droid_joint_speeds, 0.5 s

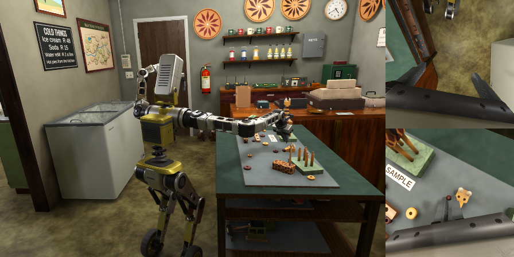R joints 105 99 -101 83 -96 64 6, 394 -655 86, 47 -18 -87, -36 -93 0, 10. L joints 149 23 -129 67 141 -104 32, 448 191 368, 0 0 -100, 0 100 0, 110. Torso joints 346. Base. Camera -1117 -907 635, 81 50 -30, 52 -86 -5

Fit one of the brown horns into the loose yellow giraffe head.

[0.16, 0.01, -0.20, -0.16, 0.06, -0.05, -0.18, 1.00, 0.00, 0.00, 0.00, 0.00, 0.00, 0.00, 0.00, 0.00, 0.001, 0.000, 0.000, 0.000]
